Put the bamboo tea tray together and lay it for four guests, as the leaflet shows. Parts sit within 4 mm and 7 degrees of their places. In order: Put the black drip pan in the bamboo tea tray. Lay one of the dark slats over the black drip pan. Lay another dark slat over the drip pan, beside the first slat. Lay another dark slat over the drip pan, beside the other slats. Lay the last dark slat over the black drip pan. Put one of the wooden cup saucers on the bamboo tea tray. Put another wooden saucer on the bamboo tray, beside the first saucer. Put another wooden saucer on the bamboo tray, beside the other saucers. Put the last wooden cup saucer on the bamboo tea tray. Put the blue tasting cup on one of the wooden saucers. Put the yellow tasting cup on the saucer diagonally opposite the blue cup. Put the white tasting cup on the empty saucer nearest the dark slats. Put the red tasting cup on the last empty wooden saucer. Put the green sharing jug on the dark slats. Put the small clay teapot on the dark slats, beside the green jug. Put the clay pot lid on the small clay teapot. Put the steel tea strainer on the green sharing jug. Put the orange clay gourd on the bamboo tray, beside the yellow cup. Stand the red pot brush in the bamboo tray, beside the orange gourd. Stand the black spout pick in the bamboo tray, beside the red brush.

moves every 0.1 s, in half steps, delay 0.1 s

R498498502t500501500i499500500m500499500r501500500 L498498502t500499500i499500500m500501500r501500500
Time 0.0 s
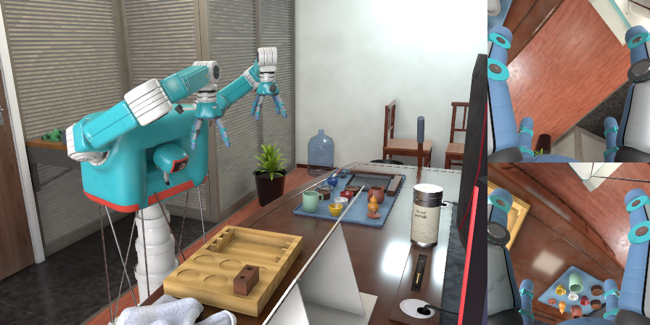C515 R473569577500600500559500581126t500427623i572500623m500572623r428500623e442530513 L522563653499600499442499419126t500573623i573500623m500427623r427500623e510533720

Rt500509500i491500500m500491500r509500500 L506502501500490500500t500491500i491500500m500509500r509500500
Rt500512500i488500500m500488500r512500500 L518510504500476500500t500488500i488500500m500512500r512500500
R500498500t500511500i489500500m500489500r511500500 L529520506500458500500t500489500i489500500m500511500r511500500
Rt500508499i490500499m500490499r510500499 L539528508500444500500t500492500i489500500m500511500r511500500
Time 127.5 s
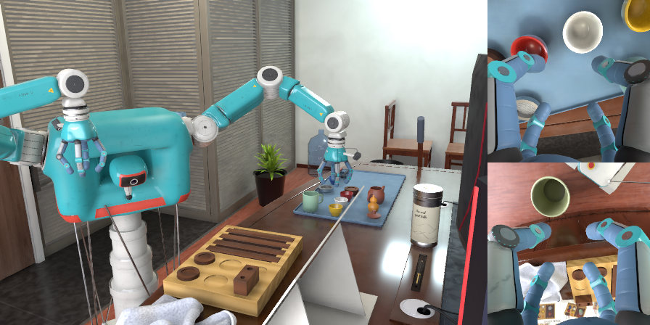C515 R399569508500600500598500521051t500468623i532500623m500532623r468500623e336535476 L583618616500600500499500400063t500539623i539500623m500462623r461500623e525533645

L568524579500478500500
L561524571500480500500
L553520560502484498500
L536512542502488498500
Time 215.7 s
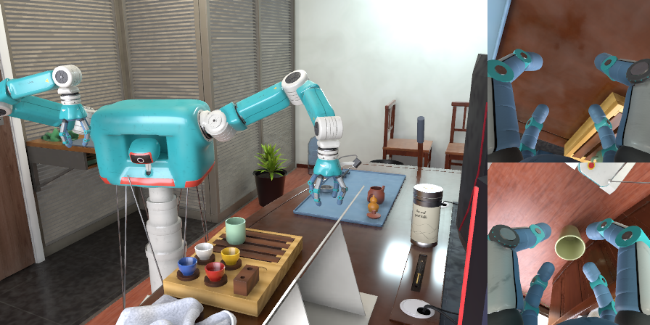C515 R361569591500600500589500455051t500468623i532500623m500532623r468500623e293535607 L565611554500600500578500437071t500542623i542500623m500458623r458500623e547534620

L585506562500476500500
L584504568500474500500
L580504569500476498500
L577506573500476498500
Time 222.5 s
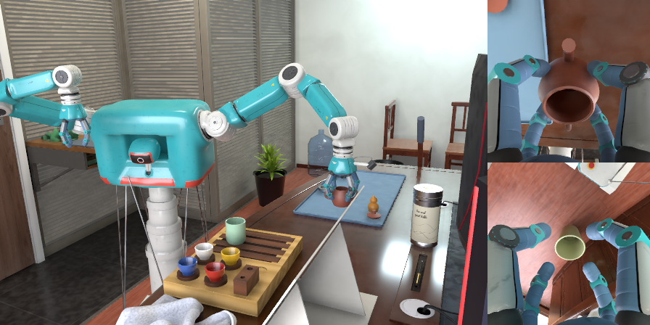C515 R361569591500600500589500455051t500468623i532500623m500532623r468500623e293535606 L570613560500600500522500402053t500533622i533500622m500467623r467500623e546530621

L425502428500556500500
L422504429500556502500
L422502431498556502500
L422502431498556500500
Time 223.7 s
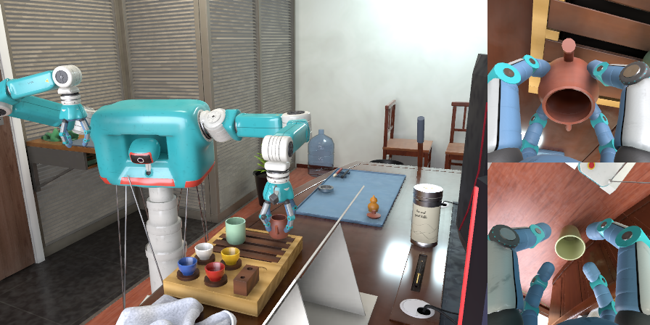C515 R361569591500600500589500455051t500468623i532500623m500532623r468500623e293535607 L518616516500600499412500452053t500533622i533500622m500467623r467500623e540564585

L464506476500526500500
L485510491
L498506500500502502500
hold
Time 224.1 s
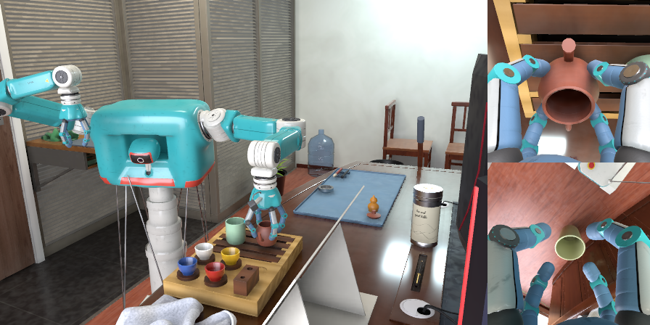C515 R361569591500600500589500455051t500468623i532500623m500532623r468500623e293535607 L513619512500600500407500463053t500533622i533500622m500467623r467500623e537567580

hold
hold
L500498502
L499504504
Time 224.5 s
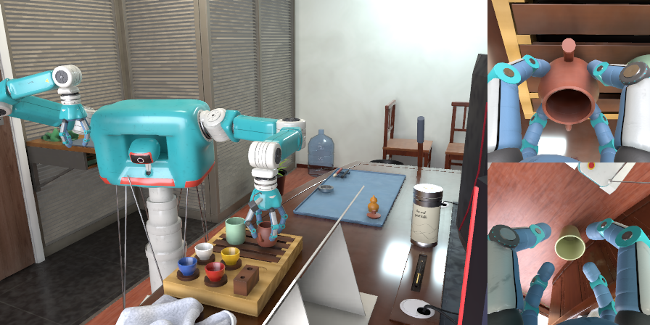C515 R361569591500600500589500455051t500468623i532500623m500532623r468500623e293535606 L514619512500600500407499463053t500533622i533500622m500467623r467500623e537567581

L499508504
L502506502
L502506502
hold
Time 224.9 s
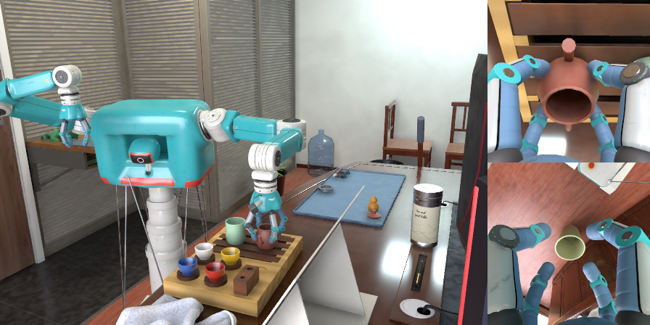C515 R361569591500600500589500455051t500468623i532500623m500532623r468500623e293535606 L514621513499600500407499463053t500533622i533500622m500467623r467500623e537567581

L500500502t500491498i486499497m500515496r515499496
Lt500497499i495500499m500505499r505500499
Lt500501500i501500500m500499500r499500500
Lt500502500i502500500m500498500r498500500
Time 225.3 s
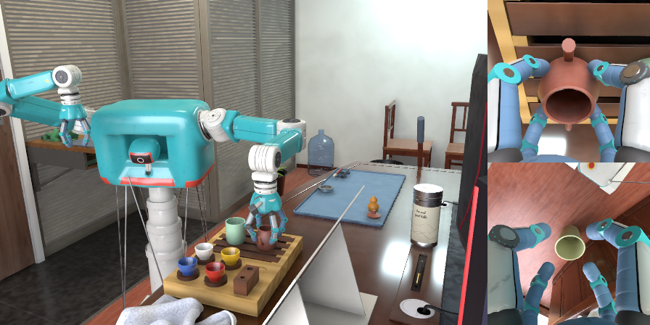C515 R361569591500600500589500455051t500468623i532500623m500532623r468500623e293535606 L513621513500600500407499463055t500534622i534500623m500466623r466500623e537567581

Lt500503500i503500500m500497500r497500500
Lt500504500i504500500m500496500r496500500
Lt500506500i506500500m500494500r494500500
Lt500505500i506500500
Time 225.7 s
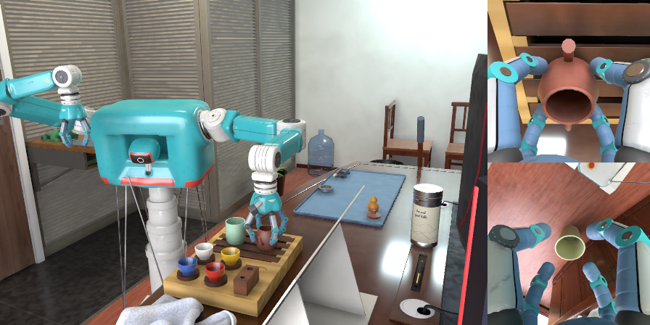C515 R361569591500600500589500455051t500468623i532500623m500532623r468500623e293535606 L513621513500600500407499463063t500538623i538500623m500462623r462500623e537567581

hold
Lt500502500r498500500
hold
hold
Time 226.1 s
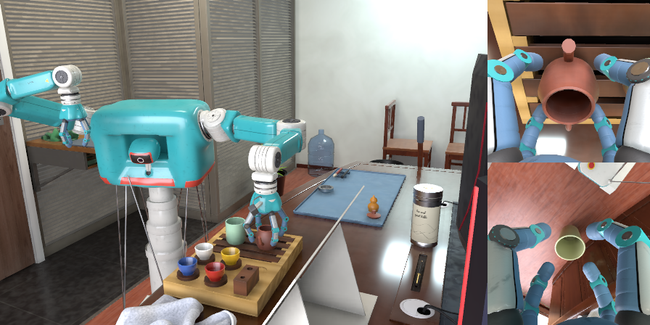C515 R361569591500600500589500455051t500468623i532500623m500532623r468500623e293535606 L513621513500600500407499463070t500541622i542500623m500459623r459500623e537567581

hold
L500484502
L502468502
L507448506
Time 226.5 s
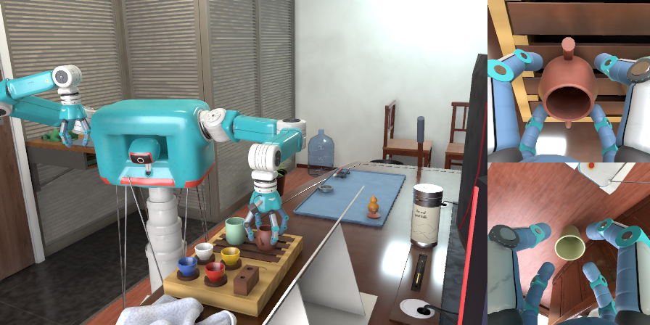C515 R361569591500600500589500455051t500468623i532500623m500532623r468500623e293535606 L513619513500600500407500463070t500542622i542500623m500458623r458500623e537567581

L516438511t500496500i496500500m500504500r504500500
L541450531500496500500t500489500i488500500m500512500r512500500
L566472548500494500500t500489500
L582490559500492500500t500489500i488500500m500512500r512500500
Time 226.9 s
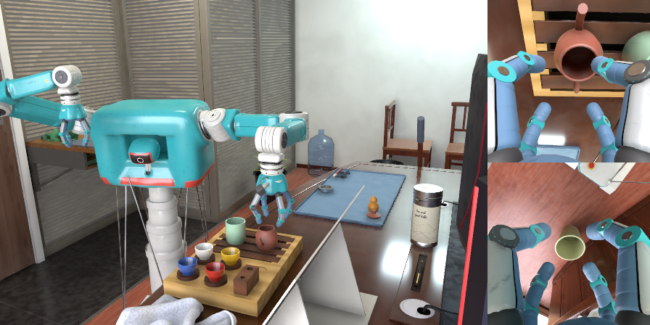C515 R361569591500600500589500455051t500468623i532500623m500532623r468500623e293535606 L522609519500600500408500460054t500533623i534500623m500466623r466500623e542560588

L585498562500492500500t500489500i489500500m500511500r512500500
L585502562500492500500t500498500i497500499m500504499r504500499
L586506560500492500500t500494498i490500497m500511497r511500497
L587510562500492500500t500499500i498500500m500502500r501500500
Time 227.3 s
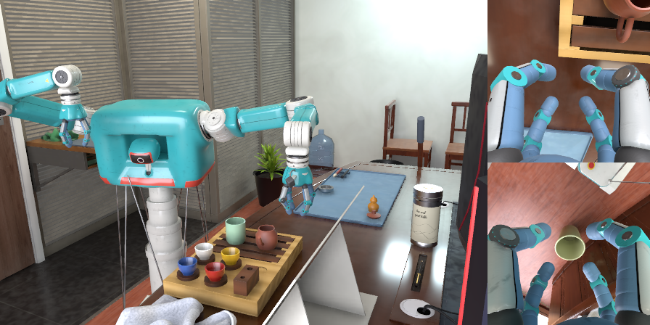C515 R361569591500600500589500455051t500468623i532500623m500532623r468500623e293535606 L541610532500600499411500455037t500526622i525500622m500476622r476500622e549550603

L585512562500492500500t500495499i493500499m500507498r507500498
L584512560500492500500t500500502i501500502m500499502r499500502
L586512560500492498500t500499500i498500500m500503500r503500500
L585512562500492498500t500494498i491500497m500510497r510500497
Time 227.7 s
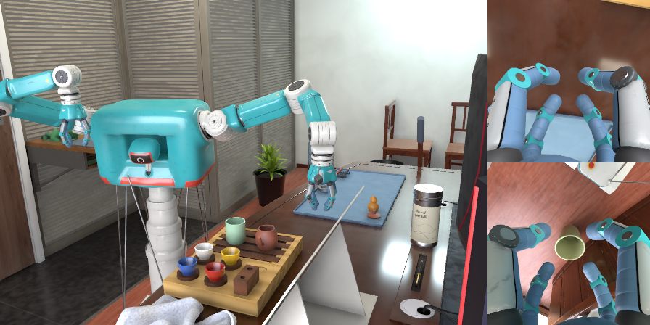C515 R361569591500600500589500455051t500468623i532500623m500532623r468500623e293535606 L559613545500600500414500450031t500523623i522500622m500479623r479500623e548539613

L585512562500490500500t500498499i498500499m500502499r502500499
L585514562500490500500t500495498i493500497m500506497r507500497
L585514562500492500500t500503502i505500503m500493503r493500503
L583514562500492500500
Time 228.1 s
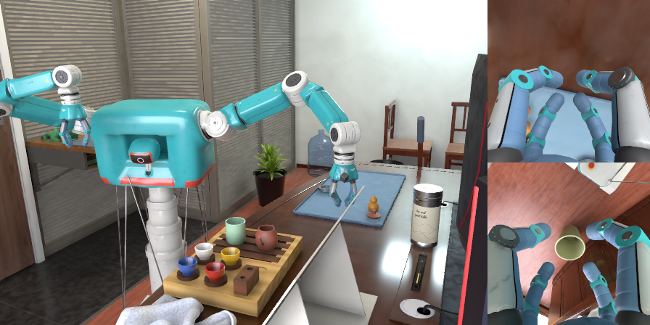C515 R361569591500600500589500455051t500468623i532500623m500532623r468500623e293535606 L578616558500600499417500444021t500519621i516500620m500484621r484500621e547535617

L583512562500492500500
L583512562502492500500i503500501m500497501r497500501
L582514559502492498500
L571514551500494498500
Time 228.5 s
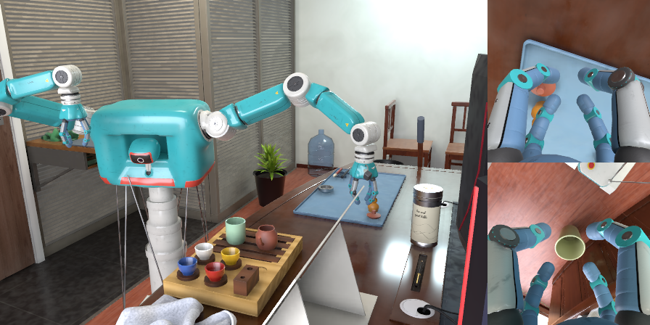C515 R361569591500600500589500455051t500468623i532500623m500532623r468500623e293535606 L597619571500600500421500438031t500522623i522500623m500478623r478500623e549538617

L557512542500496500500
L534512525
L514512511500498500500
L503508505
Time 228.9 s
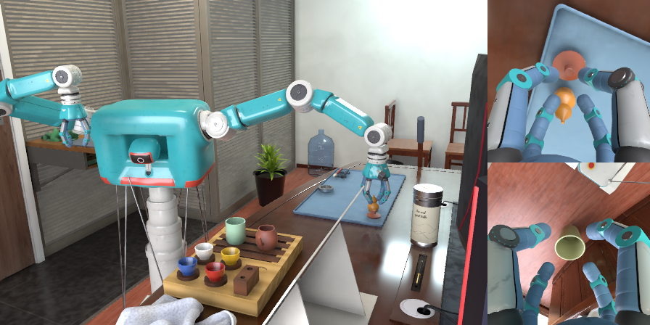C515 R362569591500600500589500455051t500468623i532500623m500532623r468500623e293535606 L605623577500600500423500437031t500522623i522500623m500478623r478500623e550542616

hold
hold
hold
L498508500
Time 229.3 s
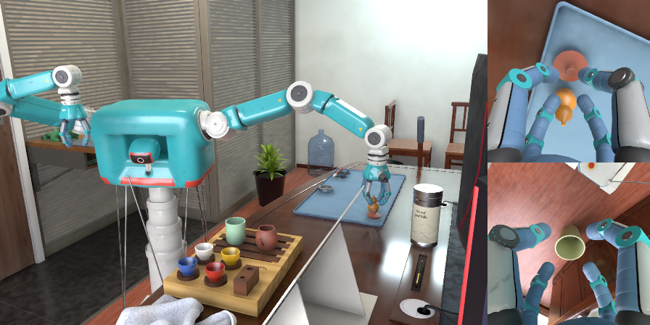C515 R361569591500600500589500455051t500468623i532500623m500532623r468500623e293535606 L605623577500600500423500436031t500522623i522500623m500478623r478500623e550543616

L496520499
L496530499
L498534500
L500528500
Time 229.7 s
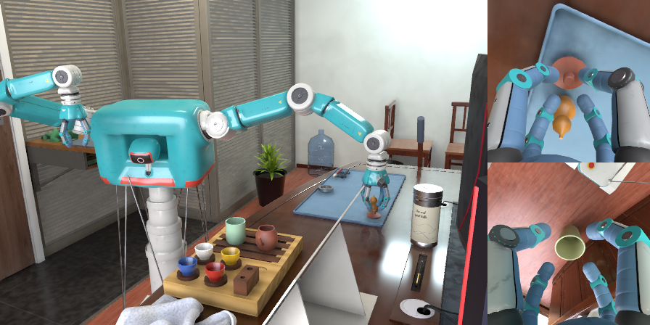C515 R361569591500600500589500455051t500468623i532500623m500532623r468500623e293535606 L604629577500600500423500436031t500522623i522500623m500478623r478500623e551545614

L500518500
hold
L500500502
Lt500496500i495500500m500505500r505500500
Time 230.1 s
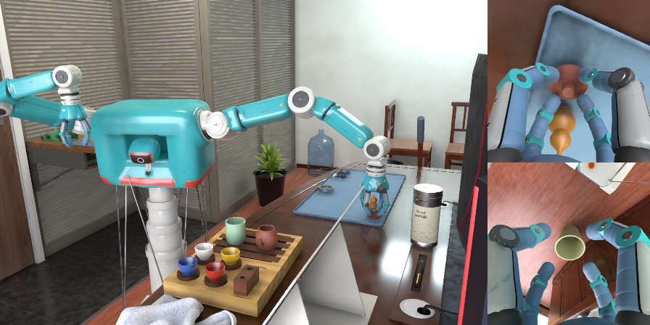C515 R361569591500600500589500455051t500468623i532500623m500532623r468500623e293535606 L604632577500600500423500436031t500522623i522500623m500478623r478500623e551547614

Lt500495500m500506500r506500500
Lt500495500i494500500
Lt500495500i494500500m500506500r506500500
Lt500495500i494500500m500506500r506500500
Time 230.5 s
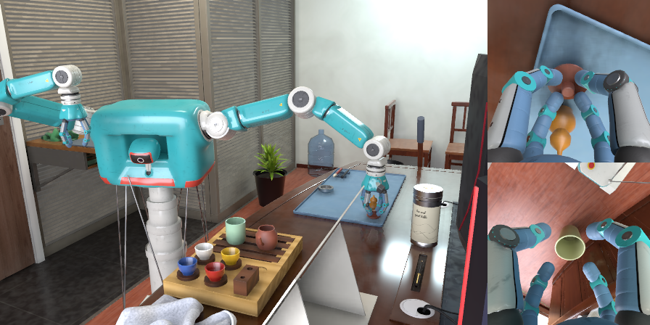C515 R361569591500600500589500455051t500468623i532500623m500532623r468500623e293535606 L604632577500600500423500436020t500517623i517500624m500484624r484500624e551547614

Lt500495500i494500500m500506500r506500500
L500498500t500495500i494500499m500506499r506500499
Lt500495500i494500499m500507499r506500499
Li497500499m500502499r502500499
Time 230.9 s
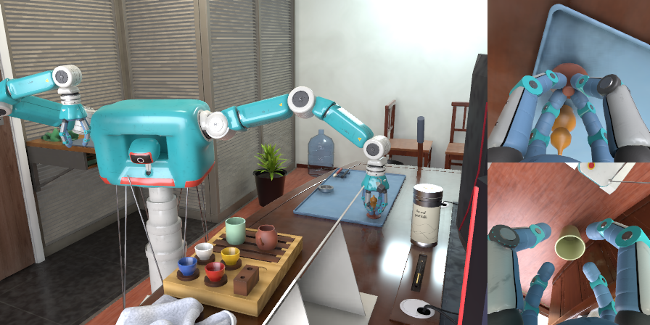C515 R361569591500600500589500455051t500468623i532500623m500532623r468500623e293535606 L605632577501600500423500436010t500511624i512500624m500488624r488500624e551547614

Lt500495497i491500495m500509495r509500495
Lt500490493i484500490m500517490r516500490
Lt500487491i479500487m500522486r521500486
Li480500488m500521487r520500487
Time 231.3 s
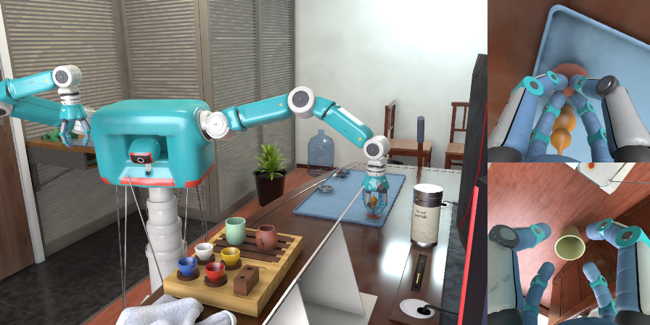C515 R361569591500600500589500455051t500468623i532500623m500532623r468500623e293535606 L604632577500600500423500436008t500510623i510500623m500489623r490500623e551547614

Lm500520488r520500488
hold
hold
L499486504
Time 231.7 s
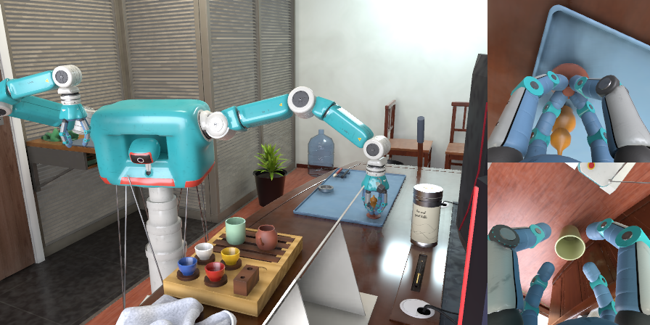C515 R361569591500600500589500455051t500468623i532500623m500532623r468500623e293535606 L604632577501600500423500436007t500510623i510500623m500490623r490500623e551547614

L499470506
L497444504
L491428496
L466438475
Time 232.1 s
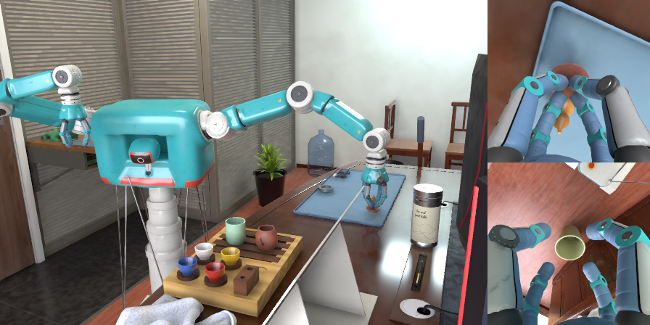C515 R361569591500600500589500455051t500468623i532500623m500532623r468500623e293535606 L603622577501600500423500436007t500510623i510500623m500490623r490500623e550540616

L440458455
L424474444e491476513
L416480440
L414482440500502502500
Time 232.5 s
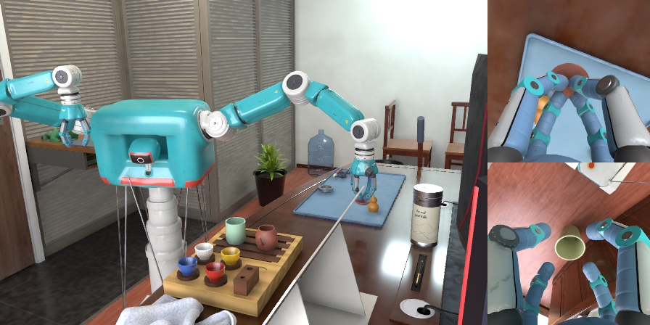C515 R361569591500600500589500455051t500468623i532500623m500532623r468500623e293535606 L588615566501600500423500437007t500510623i510500623m500490623r490500623e547534619

L416484440
L417486438500502500500
L415486438
L415484438
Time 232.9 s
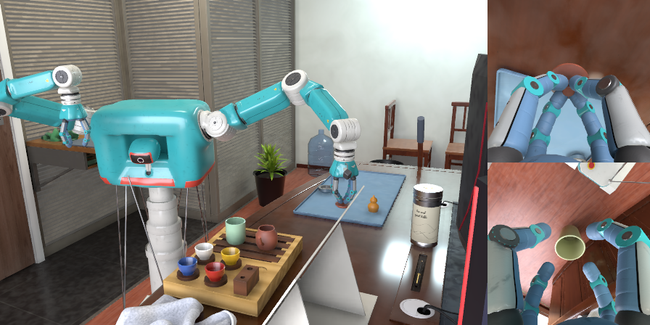C515 R361569591500600500589500455051t500468623i532500623m500532623r468500623e293535606 L569612552501600500422501438007t500510623i510500623m500490623r490500623e547535617

L415482438
L416484440500502502500
L414484440
L415484438
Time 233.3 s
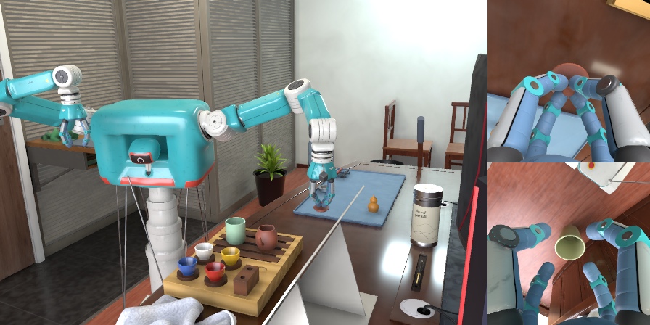C515 R361569591500600500589500455051t500468623i532500623m500532623r468500623e293535606 L552610540500600501421500439007t500510622i510500623m500490623r490500623e549541612

L415484438498502500500
L414484440
L414484440500502500500
L414488440
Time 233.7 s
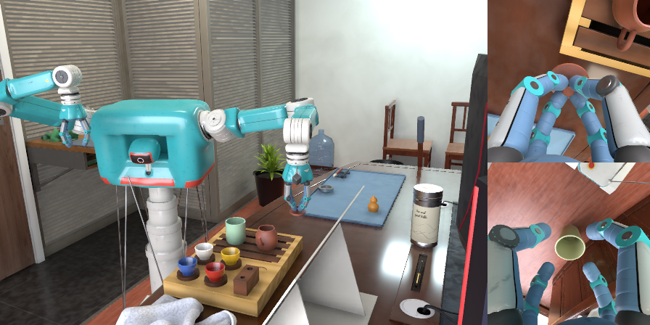C515 R361569591500600500589500455051t500468623i532500623m500532623r468500623e293535607 L531606525500600500420500440007t500510622i510500623m500490623r490500623e546557595

L416492440500502500500
L425496448
L439498459
L464504476
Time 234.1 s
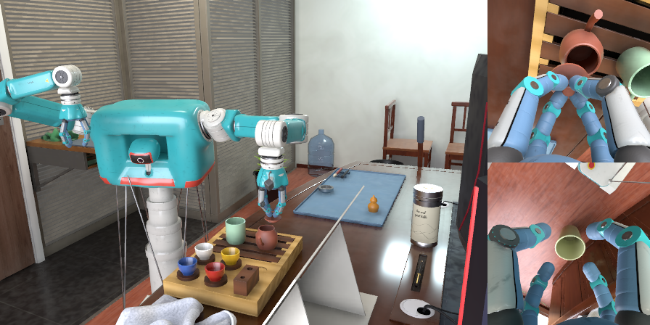C515 R361569591500600500589500455051t500468623i532500623m500532623r468500623e293535606 L515606513500600500420500440007t500510622i510500623m500490623r490500623e537564581

L485510491
hold
hold
L502498502
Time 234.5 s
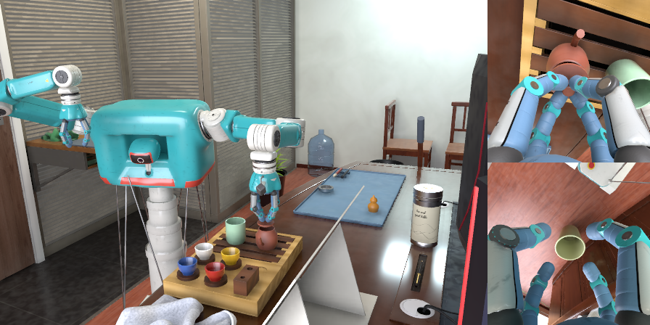C515 R361569591500600500589500455051t500468623i532500623m500532623r468500623e293535606 L513607512500600500420500440007t500510622i510500623m500490623r490500623e536565579

hold
hold
hold
L500498502
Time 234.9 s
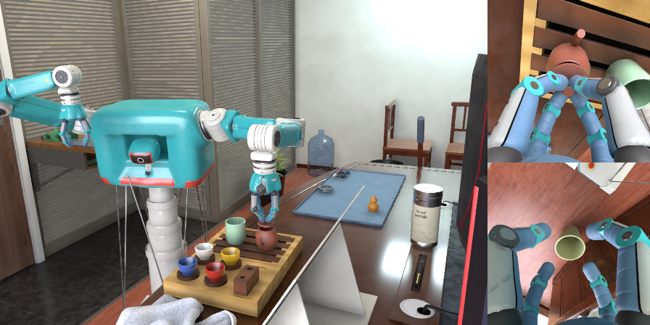C515 R361569591500600500589500455051t500468623i532500623m500532623r468500623e293535606 L513607512500600500420500440007t500510622i510500623m500490623r490500623e536565579

L499504504
L501508504
L501508504
L502508502
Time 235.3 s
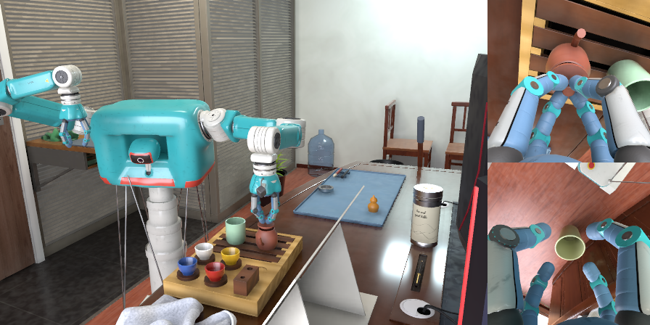C515 R361569591500600500589500455051t500468623i532500623m500532623r468500623e293535606 L513609513500600500420500440007t500510622i510500623m500490623r490500623e536566580

L500508502
L500506502
hold
Lt500494497i490500495m500511495r510500495
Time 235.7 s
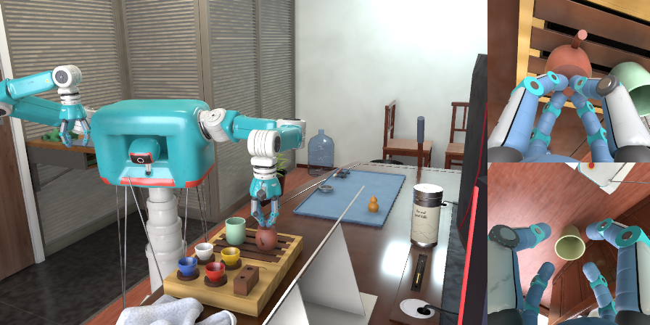C515 R361569591500600500589500455051t500468623i532500623m500532623r468500623e293535606 L513611513500600500420500440007t500510622i510500623m500490623r490500623e537566580

Lt500501500i499500500m500501500r501500500
Lt500502500i501500500m500499500r499500500
Lt500502500i503500500m500497500r497500500
Lt500503499i504500499m500496499r497500499
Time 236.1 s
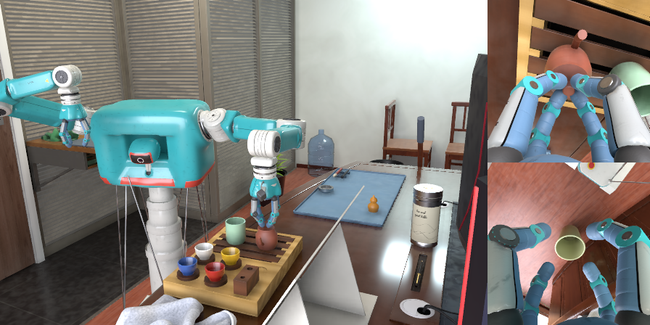C515 R361569591500600500589500455051t500468623i532500623m500532623r468500623e293535606 L513611513500600500420500440012t500512623i512500624m500488624r488500624e537566580

Lt500507500i508500499m500491499r492500499
Lt500509501i509500500m500491500r491500500
Lm500493500
Lt500504500
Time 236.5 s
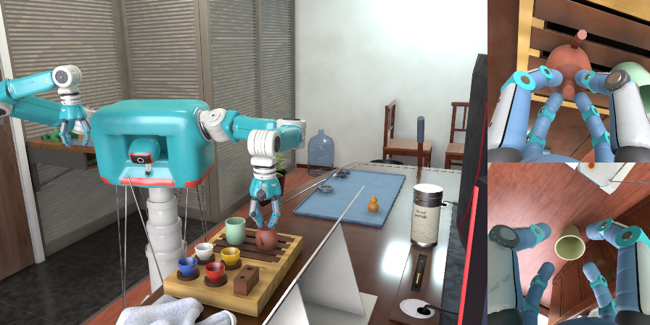C515 R361569591500600500589500455051t500468623i532500623m500532623r468500623e293535606 L513611513500600500420500440028t500521623i520500623m500479623r480500623e537566580

hold
hold
hold
hold
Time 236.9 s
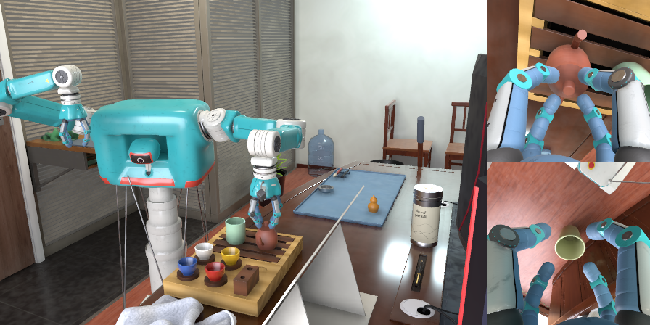C515 R361569591500600500589500455051t500468623i532500623m500532623r468500623e293535606 L513611513500600500420500440031t500522623i522500623m500478623r478500623e537566580

hold
L500490502
L500480502
L502468500
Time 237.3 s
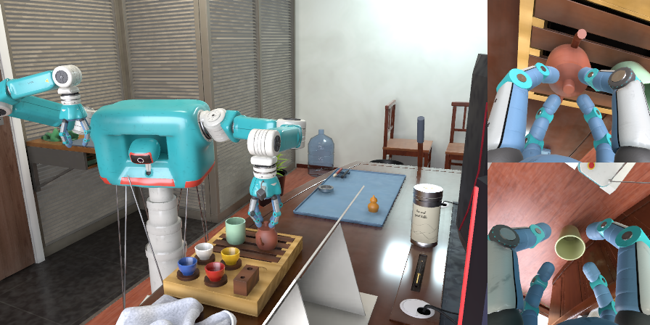C515 R361569591500600500589500455051t500468623i532500623m500532623r468500623e293535606 L513609513500600500420500440031t500522623i522500623m500478623r478500623e537566580

L502462500
L500468502
L500480502
L502490502
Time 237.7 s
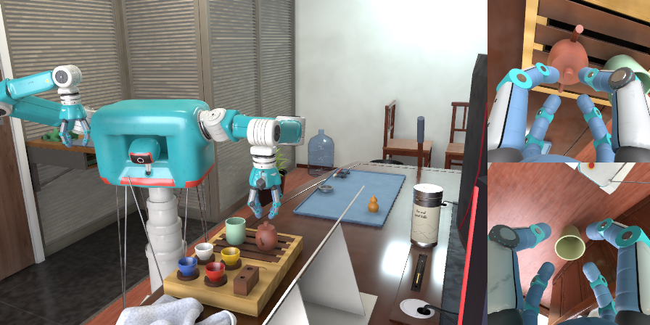C515 R361569591500600500589500455051t500468623i532500623m500532623r468500623e293535606 L513603513500600500420500440031t500522623i522500623m500478623r478500623e536563580

hold
hold
B500500501
B501500508
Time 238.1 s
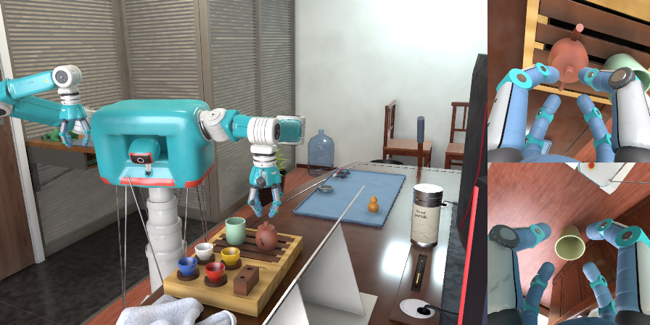C515 R361569591500600500589500455051t500468623i532500623m500532623r468500623e293535606 L513603513500600500420500440031t500522623i522500623m500478623r478500623e536563580

B502500521
B502500537
L504496503 B503501549
R502498500 L504498503 B504503558
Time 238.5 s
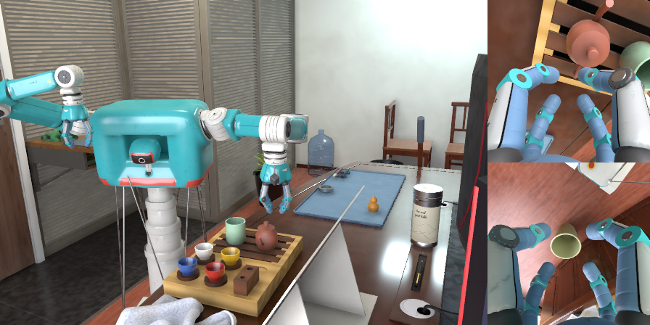C515 R367569586500600500593500463051t500468623i532500623m500532623r468500623e297535595 L526603523500600500426500433031t500522623i522500623m500478623r478500623e542563591

L502500500 B505505566
B506507569
B506509565
B505512558
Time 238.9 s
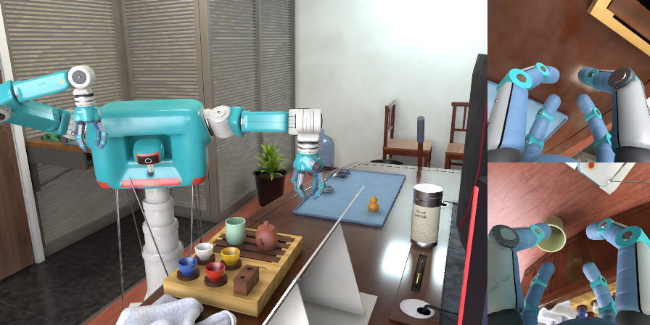C515 R382569576500600500599500484051t500468623i532500623m500532623r468500623e312535569 L551603548500600500442500418031t500522623i522500623m500478623r478500623e551563619

R500498500 B505514554
B505516549
B505518537
L498498498 B504520524
